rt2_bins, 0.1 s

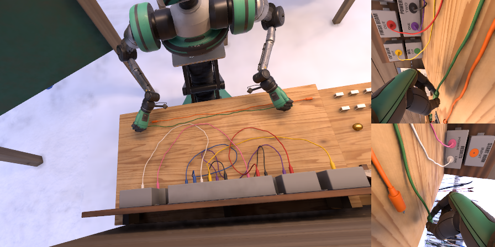R 340 -406 41, 1 -79 -61, 100 2 0, 2, tips 15 33 124, 17 58 125, 7 44 68, -9 40 60, -21 39 54. L 338 420 39, 5 77 -64, -100 6 0, 2, tips 15 -34 124, 16 -59 125, 6 -44 65, -10 -41 58, -21 -40 52. Base. Camera 750 26 1021, -37 -14 -92, 8 98 -18

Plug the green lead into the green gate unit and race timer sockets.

0 128 129 131 128 128 128 255 128 128 128 128 128 128 128 128 128 128 128 128 128 129 127 128 127 131 128 128 128 255 128 128 128 128 127 128 128 127 128 128 127 127 128 128 128 128 128 128
